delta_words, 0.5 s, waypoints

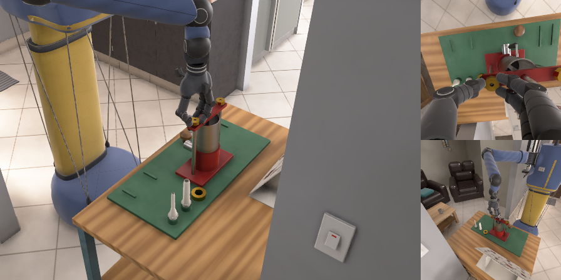R -10 891 1208, -1 100 0, 72 0 70, 20, tips 0 -22 176, 15 20 177, -15 20 178. Base. Camera 2030, 3 63 78, 100 -5 0

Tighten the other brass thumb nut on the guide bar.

R away 2 cw 57 close 16t500511496i500493498m500493498 B500500500
